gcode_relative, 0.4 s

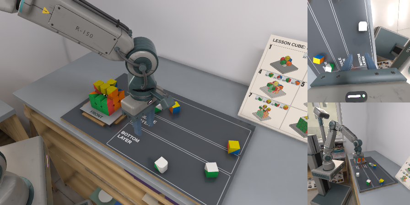R 475 4 889, 1 0 -100, -91 -42 -1, 39. Camera 325 -404 1351, 31 70 -65, 92 -40 1

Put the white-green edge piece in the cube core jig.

G91 G1 X10.0 Y-76.5 Z-33.5 A0.2 B0.1 C-3.8 S38.5
